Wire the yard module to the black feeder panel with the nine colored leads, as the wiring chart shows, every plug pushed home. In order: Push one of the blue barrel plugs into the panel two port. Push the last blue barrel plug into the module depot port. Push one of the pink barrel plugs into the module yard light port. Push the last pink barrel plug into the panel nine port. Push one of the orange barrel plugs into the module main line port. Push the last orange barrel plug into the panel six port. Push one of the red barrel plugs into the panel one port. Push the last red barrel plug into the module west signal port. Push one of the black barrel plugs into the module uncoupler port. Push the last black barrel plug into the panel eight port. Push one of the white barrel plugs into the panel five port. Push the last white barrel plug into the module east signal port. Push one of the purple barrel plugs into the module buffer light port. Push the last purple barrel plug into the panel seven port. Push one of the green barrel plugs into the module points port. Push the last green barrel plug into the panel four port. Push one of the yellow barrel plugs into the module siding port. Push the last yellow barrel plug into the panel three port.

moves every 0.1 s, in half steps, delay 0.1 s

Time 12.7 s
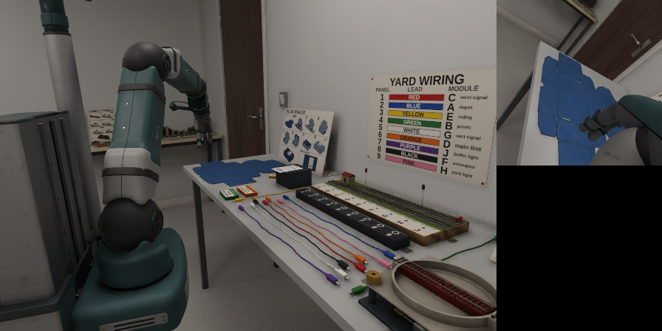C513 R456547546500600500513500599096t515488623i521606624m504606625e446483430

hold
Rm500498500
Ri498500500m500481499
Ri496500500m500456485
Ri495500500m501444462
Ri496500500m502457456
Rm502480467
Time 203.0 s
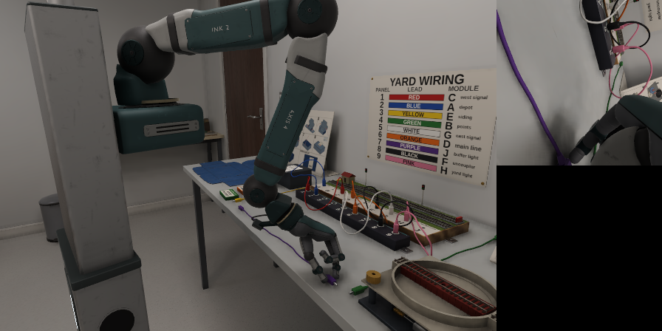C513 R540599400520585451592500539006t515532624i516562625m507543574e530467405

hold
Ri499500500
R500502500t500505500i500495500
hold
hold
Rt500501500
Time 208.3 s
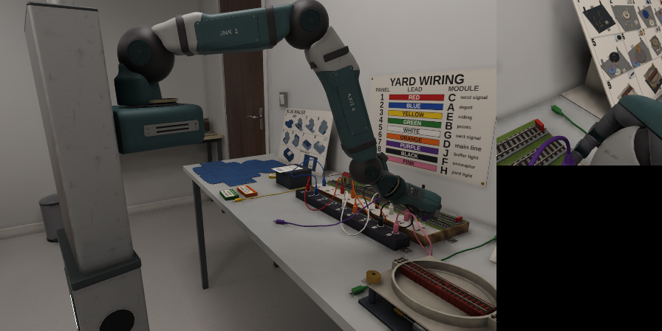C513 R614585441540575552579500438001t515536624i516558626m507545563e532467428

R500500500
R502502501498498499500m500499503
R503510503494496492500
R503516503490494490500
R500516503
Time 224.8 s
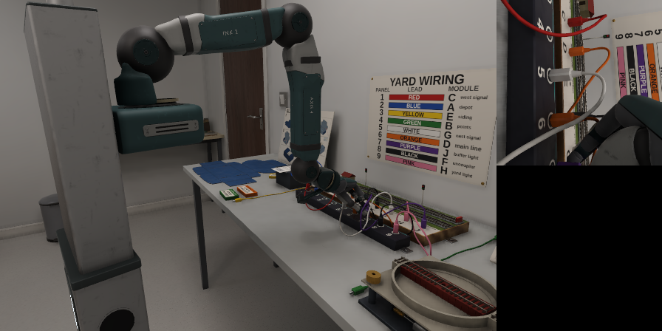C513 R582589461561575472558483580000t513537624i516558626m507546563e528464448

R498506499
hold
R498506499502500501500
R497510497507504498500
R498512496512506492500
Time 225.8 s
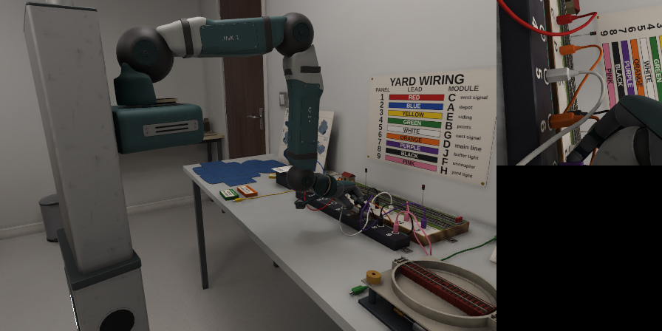C513 R582590461565572477559471575000t511539623i517558626m507546563e529469448

hold
hold
hold
R500504497t506514495i502482493
R498498499t502505499i501494498
R494494501t500499500i500501500
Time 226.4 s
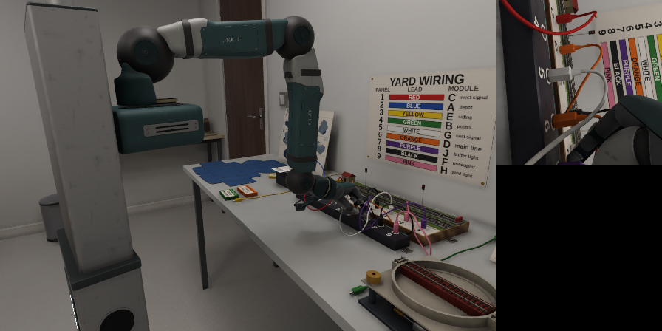C513 R582590461565572477560469574000t511539623i517559626m507546563e529471448

R487486503500498500500t500497500i500503500
R470462509500496500500t500496500i500504500
R450438514500494500500
R435420517502492501500i499501499m500499502
R427412510504494501500t502498500m500499505
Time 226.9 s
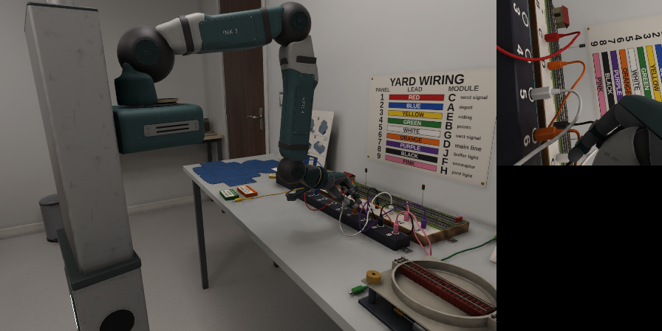C513 R574581463566572480557469576005t511535624i517564626m507546563e527463450

R421416483511504506500t504498500i499499499m499499506
R424428448518516510500i499499500
R436450414525530510500t503499501m499501504
R449472394531540512500t501499501m500501503
R462490392536546513500m500500502
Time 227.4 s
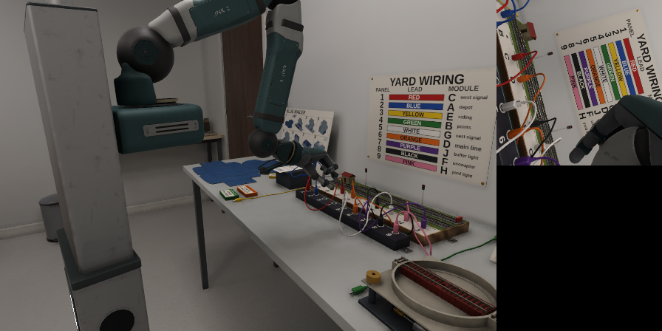C513 R555563452558579483568463563006t515532624i515563626m506545569e522444446

R471502399540548512500m500500502
R479512411542548511500m500500502
R487520425544546510500m500500502
R490522433545546508500
R491526436546546507500m500499501
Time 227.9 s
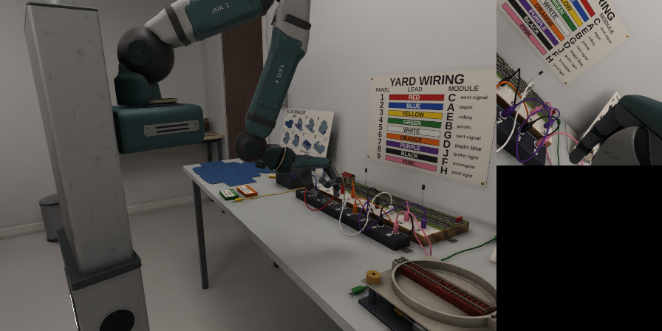C513 R548566431544589495589457513007t515532625i515562626m506545573e526445428

R489526437546546504500m500499501
R489528437544546503500
R488526439544546503500m500500501
R488526439544546500500
R487528440544546497500
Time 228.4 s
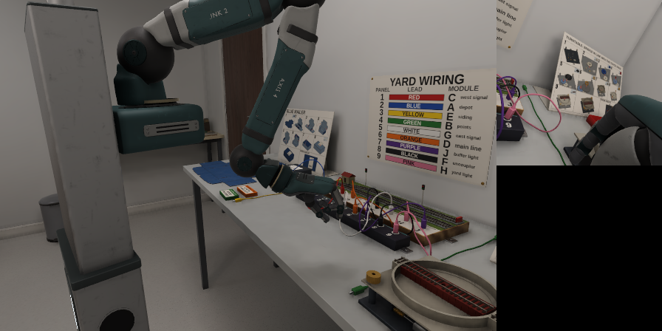C513 R545572416543589515585466459006t515532625i515562626m506544574e528453413

R488530439544546497500
R486534432542548496500
R483540422539550493500
R481548415536550493500
R482550411532548492500
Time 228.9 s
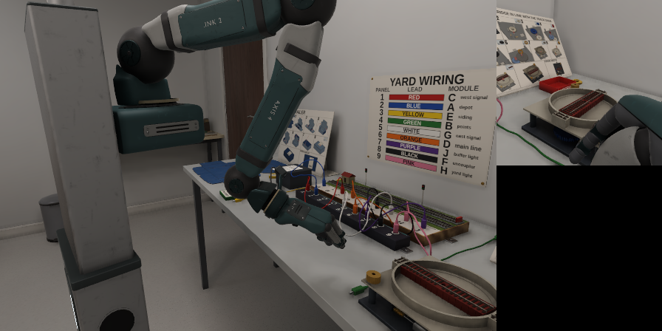C513 R542581399557578526556487418006t515532625i515562626m506544574e527463397

R483544422525540492500
R487532440518530494500
R491518467510516498500
R496506486
hold
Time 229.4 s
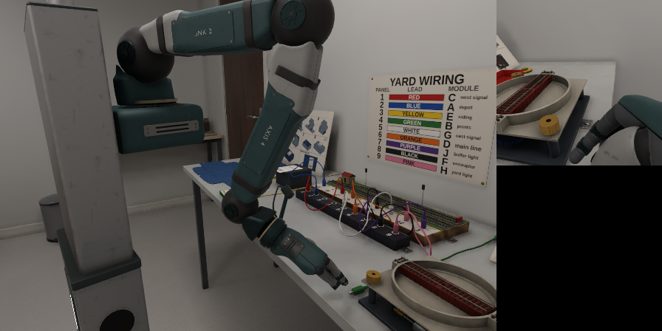C513 R540590385567570523532500405006t515532625i515562626m506544574e523473384

hold
hold
hold
R518512507499496502500
R535526513499490502500
R547536518500488503500
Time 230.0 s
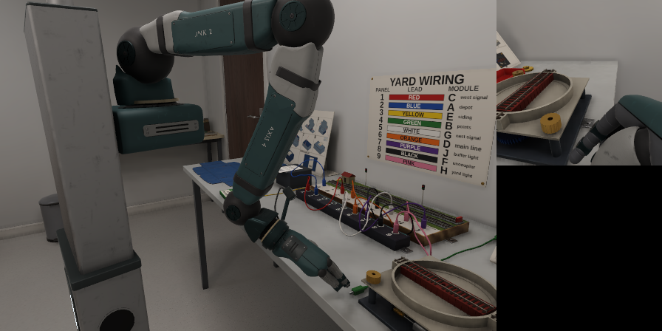C513 R542591385566571524534500406006t515532625i515562626m506544574e523473384

R546536517500490503500
R537530512499492502500
R525524507499494502500
hold
R504504501
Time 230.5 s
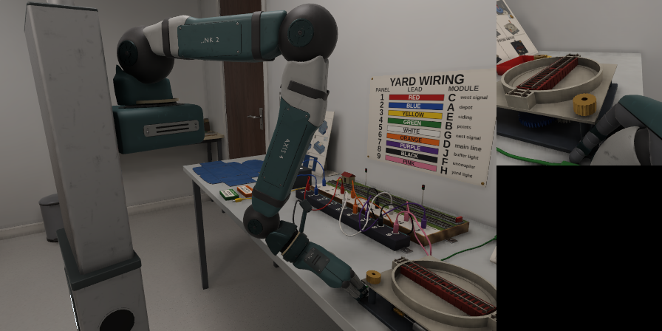C513 R551599389563572528540500409006t515532624i515562626m506544574e526478389

R500502500500500500500
hold
Rt499505500i501494500
hold
Rt499505500i501493500
Rt499502499i500497499
R500502503499498502500m500500499
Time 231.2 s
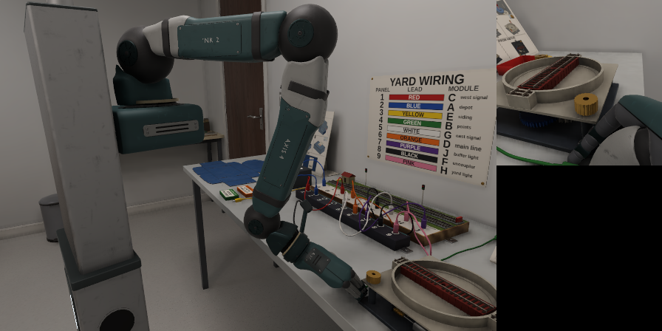C513 R551599389564572528541500409002t516535625i516559626m506544574e526478390

R496502515493490512500
R491500524487480523500
R494498526482470532500m500499499
R495498522479466535500
R498498519476464532500
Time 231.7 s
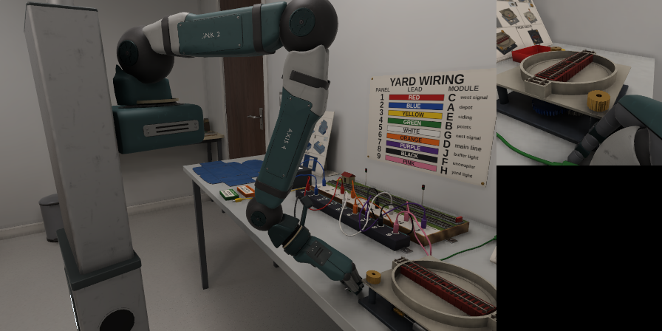C513 R550599392550582529552499414001t516535624i516559626m506544573e527473392

R497500516475460531500
R500500516474458528500
R500500516474458525500
R499500514475458521500
R499502514472456519500
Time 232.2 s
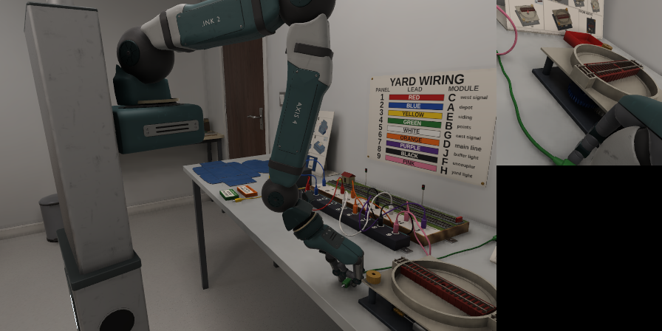C513 R548599396517596520578499438001t516535624i516559626m506543573e527462396

R500502513472456516500
R501502511471456513500
R500502510471456510500
R498502509470456509500
R498504509469456506500
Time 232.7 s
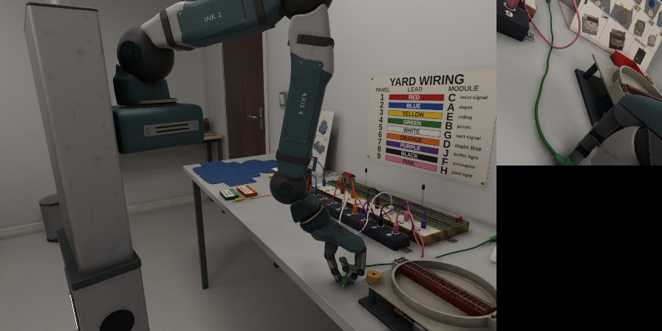C513 R548599397501600498596499473001t516535624i516559626m506543573e527459400

R498504509469456503500
R497504507467456502500
R495506506467456499500
R495506506465458495500
R492506506465460492500
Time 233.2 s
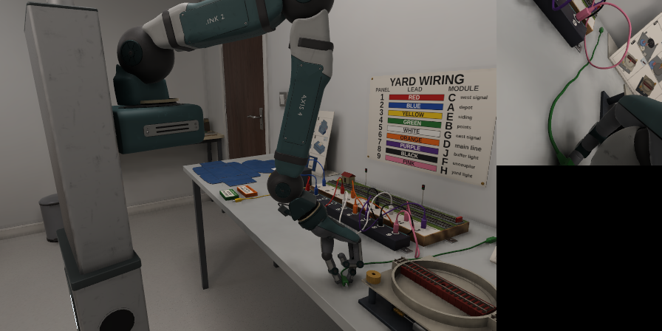C513 R547599398505595470599499513001t516535624i516559626m506543573e528460403

R492508506462462490500
R491508505462464487500
R492508504461468484500
R492510504461470481500
R492510504461474478500
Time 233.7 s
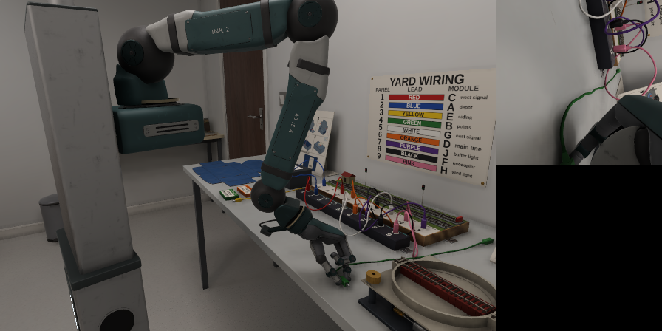C513 R546599398526581447590499543001t515535624i516559626m506543573e531470406

R492508504465478479500
R494506501479488485500
hold
R498502499498500499500
hold
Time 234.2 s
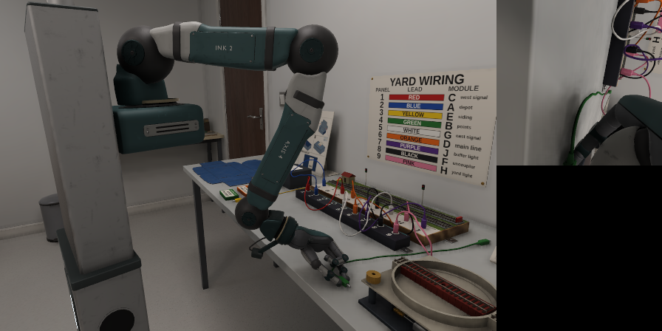C513 R546600398547559435581500559002t515535624i516559626m506543573e531483407

R500494500t501503500i501495499
R498464499502500501500t501507498i501491497m500500498
R498426496503504505500t501508498m500500497
R489396486513512519500t501506498i501495498m500500497
R479382475525520533500t501507498i501494498m500500497
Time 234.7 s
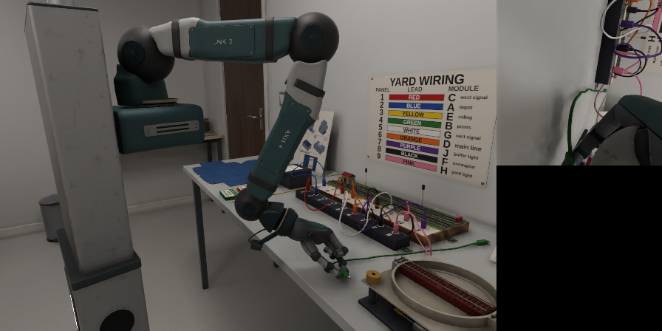C513 R545592398546560435581501558001t515535624i516557625m506543571e531475407

R474380469530526542500t501508498m500500497
R471382466532530546500i501492498m500500497
R469382465532534546500t501509497i501491497m500500497
R467382465530536542500t501509497m500500497
R462382464528540536500m500500497
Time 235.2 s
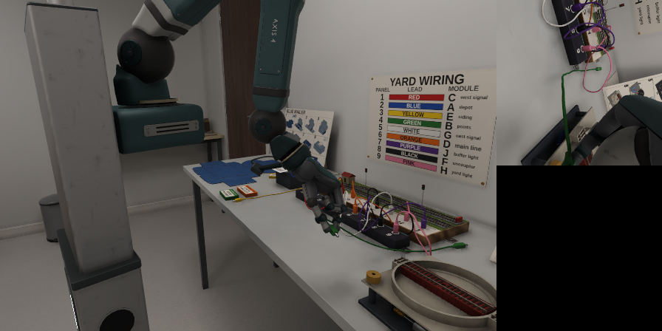C513 R537563391506585447589519541000t516535624i516558626m506544567e509423405

R459382464524542527500
R455382463520542516500
R451382465516544508500m500501498
R448382466515546504500
R449384471513546503500
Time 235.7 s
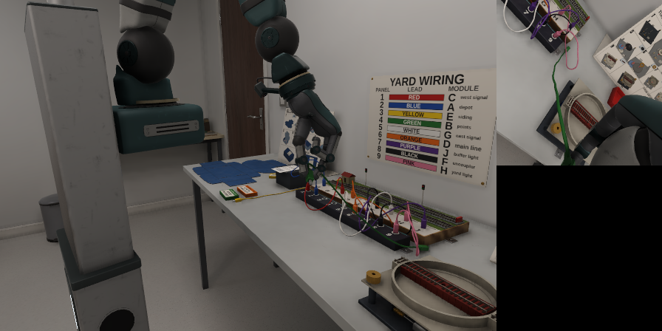C513 R525533384474592470594531512000t516535624i516558625m507544564e473398412

R455392495515542504500
R466404526518536507500
R491442568518520507500
R516484601516502508500
R533516617514490509500
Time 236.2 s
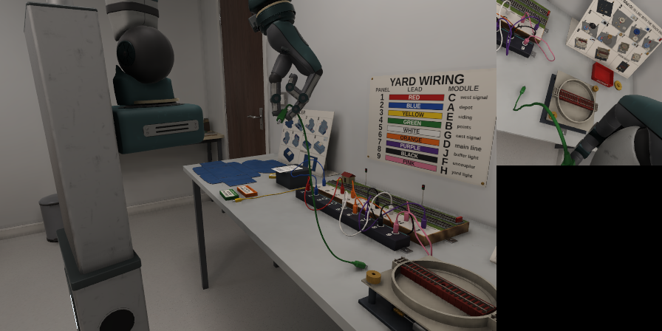C513 R516508390465593492593534487001t516535624i516558625m507545563e445394425

R540532622510484503500
R538542624508484499500
R536550624508486494500
R535558621509490489500
R535564619510492485500
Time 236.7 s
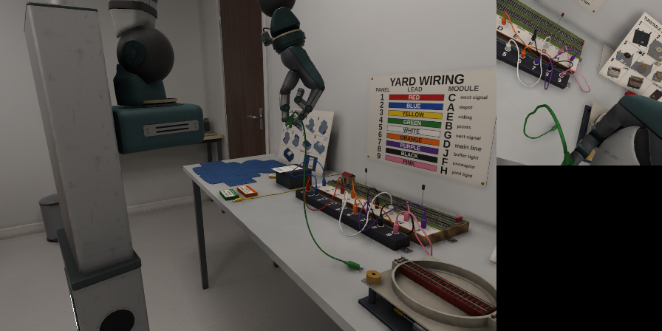C513 R523515416463593496593537500001t516535624i516558625m507545563e454394423

R533568617512494482500
R532570616514496480500
R532570613516498480500
R536570611519502480500
R542570607522508482500
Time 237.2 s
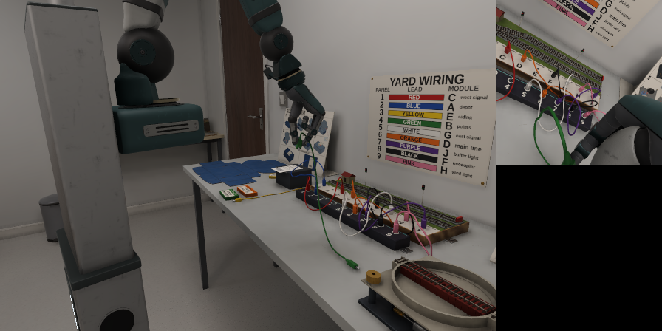C513 R533533446477597503597523509001t516535624i516558625m507545563e476399429

R548568603527512483500
R554568598530516483500
R560566595532520482500t502510497
R565564591537524483500
R569562590538524485500
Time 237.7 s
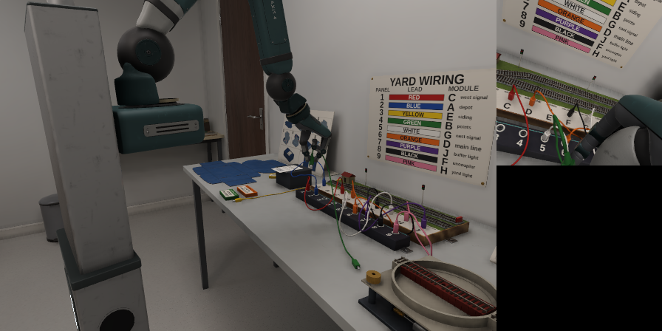C513 R547551472493596527600507501001t516535624i516558625m507545563e499414445

R568560591536520488500
R565558594532514492500
R560554598525506495500
R556552602519500495500
R551548608511494496500
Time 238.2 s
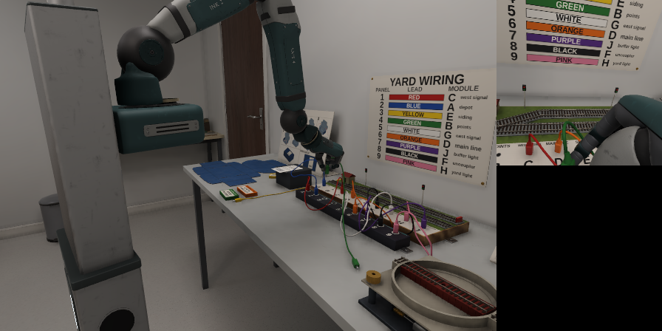C513 R564565497505585552599501488001t516535624i516558625m507545563e513437459

R547544613507490498500
R544544611504488498500
R539548598501490498500
R524554563
R511554527501498498500
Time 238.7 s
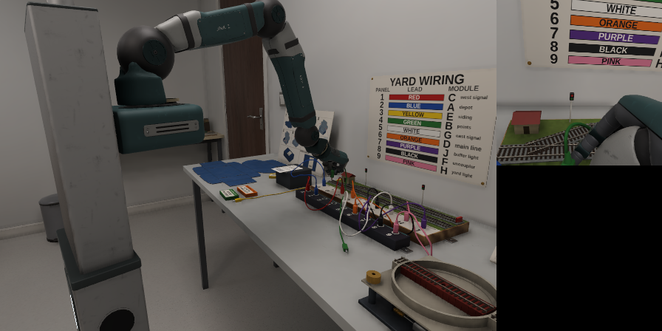C513 R576577525502582557600501496001t516535624i516558625m507545563e515456471

R503536505
Rt501508498i501493498
R501502498t501505499i501496499m500500501
R500502500500500500500m500500503
hold
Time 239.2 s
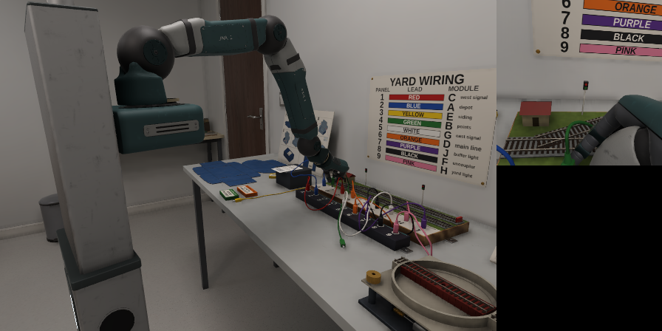C513 R577585528501582558600500497001t516535624i516558626m507545563e516465473

R500500500t500505499i500496499m500499503
Rm500499502
R500502500501498493500
R499506502504494483500
R497510503506494479500
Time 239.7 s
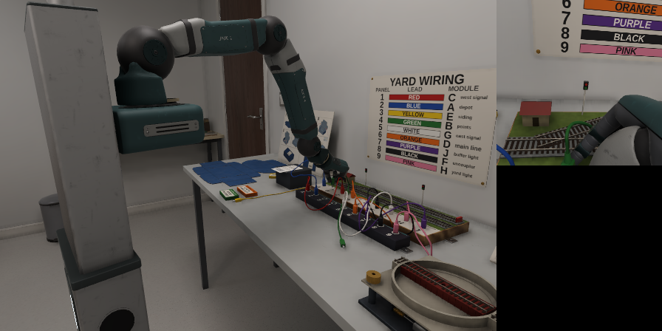C513 R577585528502582558600500497001t516535625i516559626m507544566e516465473

R499512502506496487500i501494498m500500501
R500510500i501495499
R500510500501500498500
R500508500497498500500
R500506500492496501500
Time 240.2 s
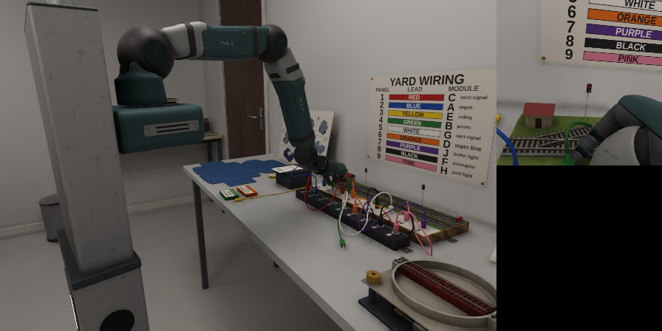C513 R577587528509579560599488501001t516535625i516558626m507543567e516470474

R501506498483490499500
R501504498476484498500t500505498i501494498
R501502498478486498500t499506498m500501499
Rt499504498i500495498
R501500498497498500500t499504499
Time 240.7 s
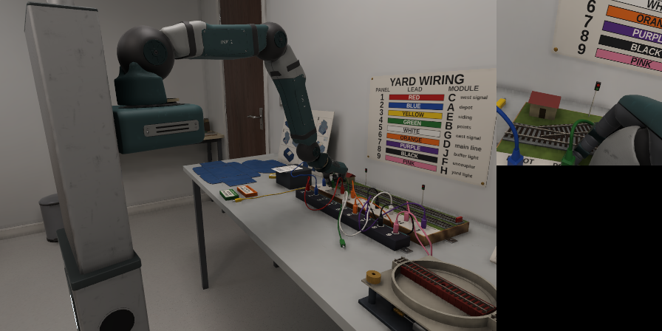C513 R577589528505587549599488511001t517535624i516558626m507544567e516468473

Rm500500501
hold
hold
R498502499t499509497i501492497m500500499
R498504499t499510497i501491497m500500497
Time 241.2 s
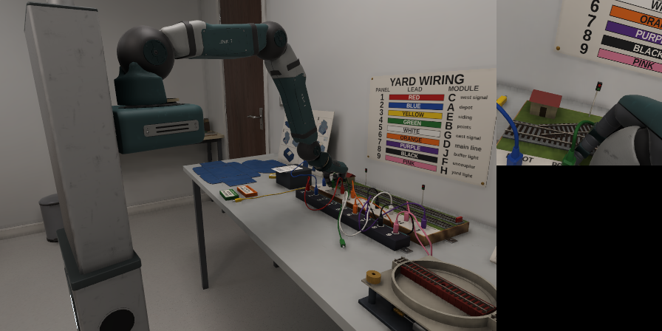C513 R577589528504588548599488512001t517535625i516558626m507544568e516468473

R498504499498498499500
R498506499t500511497i502490497m500500497
R501508498t500513496i502488496
R501510498500500500500t500514495i503485495m500501498
R500512500t500516494i503483493
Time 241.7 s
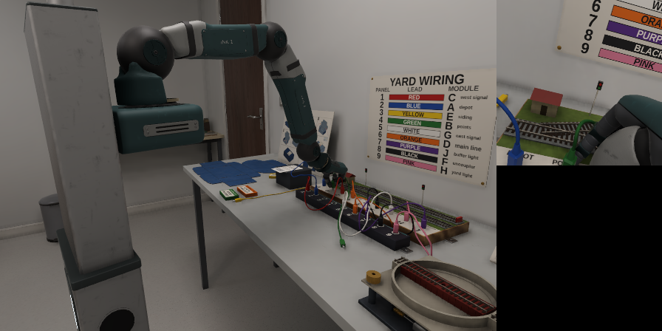C513 R577589528505588548598488513000t517536624i516558626m507544564e516469473

R498514499t499517493i503481492
R498516499500500500500t500519492i503479491
R500518497
R498518499t499519493
R498518499
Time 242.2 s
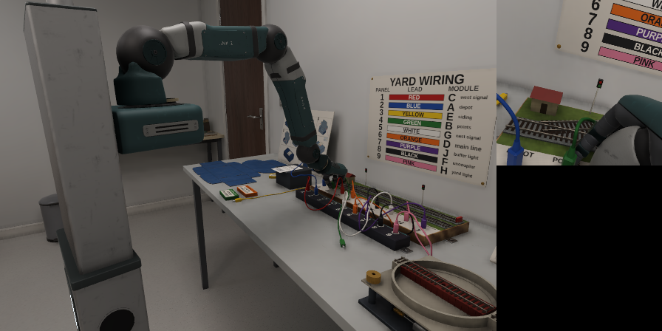C513 R577590528505587548598487513000t518537624i517558625m507545563e516470473

R498518499
hold
R500512500
hold
Rt500518493
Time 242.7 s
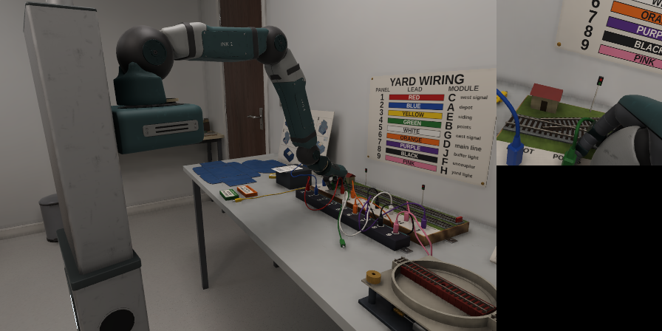C513 R577591527505587548598487513000t517537624i518558626m507545563e516471474

R500508500t500509497i500490497
R500502500t500499500i500501500
R500496497t500498500i500502500
R499490494t500497500i500502500
R498470483500502500500
R497442472501504498500
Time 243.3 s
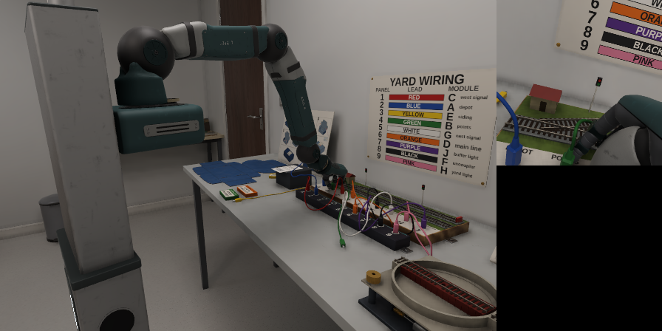C513 R577591527505588548598488513003t517535624i518561626m507545563e516469473

R494420459500504500500
R492404452500506500500t499499500i499500499m500499504
R486400445499506502500m500499506
R475402439497506500500t498498501i498501500
R460410432497504500500m499500506
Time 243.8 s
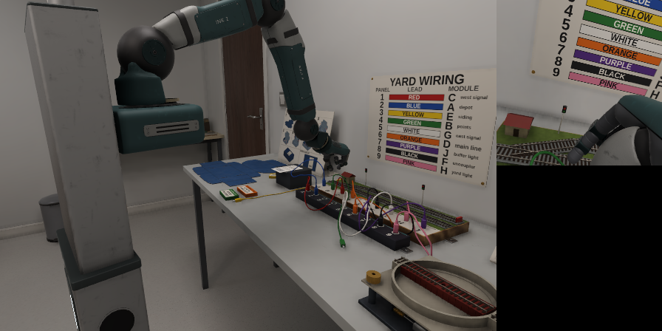C513 R574567514508588547599487507004t517533624i517561625m507544567e514448467

R448420427496504502500m499499505
R439434422495504503500
R435448419493504502500m500500502
R437468410490504502500m500500502
R441490401489506504500
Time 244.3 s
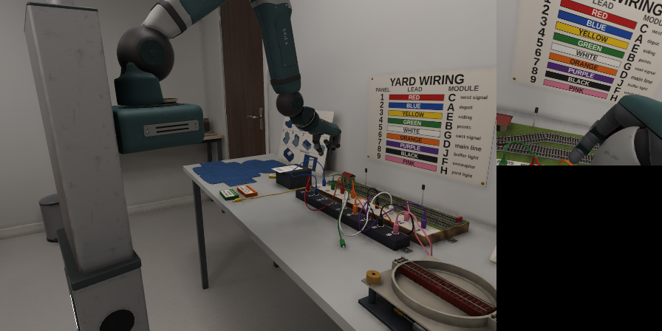C513 R562550496509589544599488504006t515532625i516562626m506543573e505425456

R450514397488508506500
R461536396487510507500
R468550397487510507500
R472554398487512507500
R478558397487514507500
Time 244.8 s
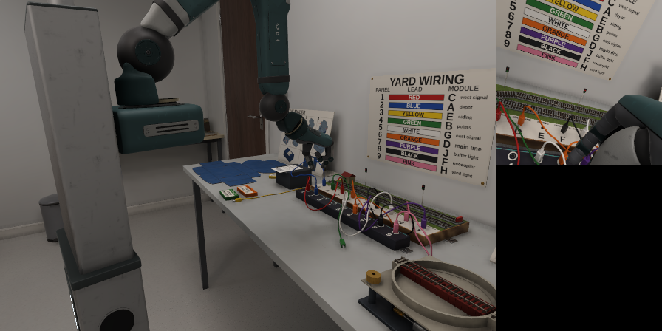C513 R549555470508594533600492498006t515532625i516562626m506543574e507422446

R485564398488516508500
R495572401489516507500
R509576407492518506500
R521580414493518505500
R527580422493516505500
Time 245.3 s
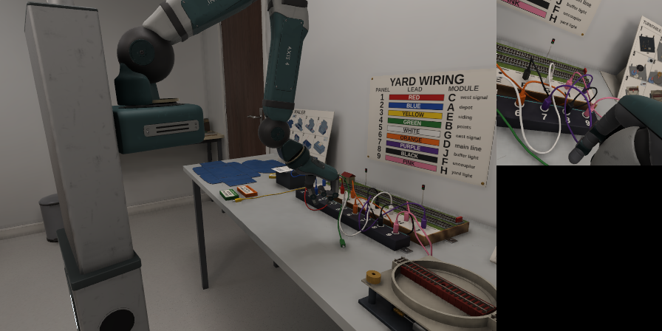C513 R547575443506597523598498482006t515532625i516562626m506543574e520435434

R527570435495514503500
R523554449496510502500
R514532467497506500500
R505512484
hold
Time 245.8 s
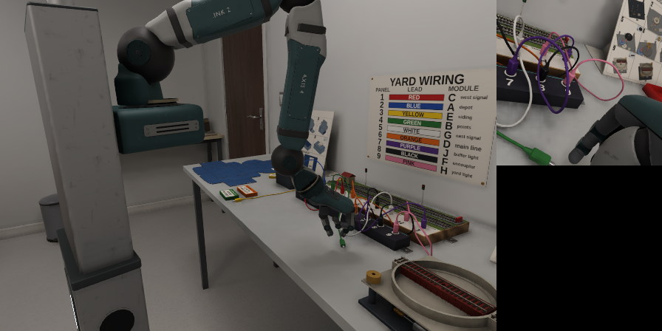C513 R553589430506598520596500474006t515532625i516562626m506543574e528450424

hold
R498500499
hold
R502502504
R513512519499494502500
R526524531496486502500
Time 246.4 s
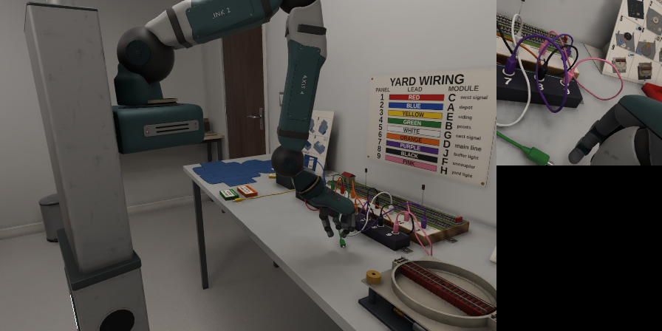C513 R553589430506598520597500474006t515532625i516562626m506543574e528450424

R532532539494484501500
R528534538496486502500
R517532524497492500500
R504528508
R502516501
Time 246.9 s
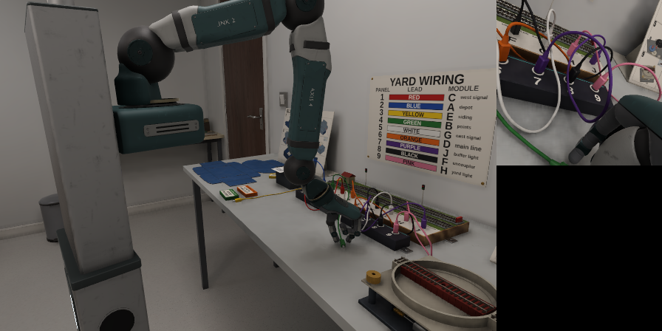C513 R559598438502599517599500485006t515532625i516562626m506543574e530457430

R500504500500500500500
hold
R500502500
Rt500506500i500494500
hold
Rt500506500i501493500
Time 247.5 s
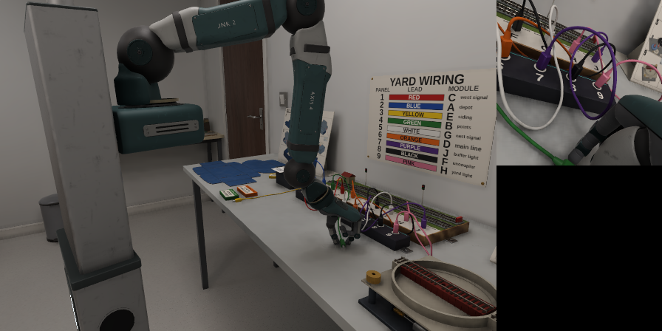C513 R559599438502599517599500485004t515533625i516560626m506543574e531459430

Rt500503499i501497499
R502502501498498499500m500500499
R502502501490486500500i500498499
R502502504482474500500m500500498
R502502507474464500500
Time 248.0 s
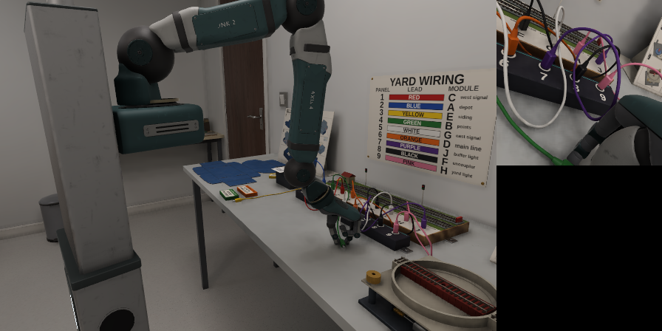C513 R559599438501599512600500492002t516534625i516558626m506543574e530459430

R501502506471458497500
R498502506470456496500
R498504506471458494500
R498504506471458494500
R495504506471458492500
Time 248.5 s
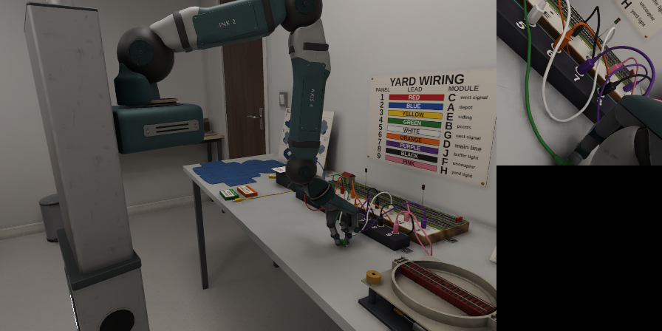C513 R559599438505599488596499528001t516534625i516558626m506543572e530458433

R495506506470458486500
R493506505470458483500
R493508505470460483500
R492508504470462480500
R492508504471464476500
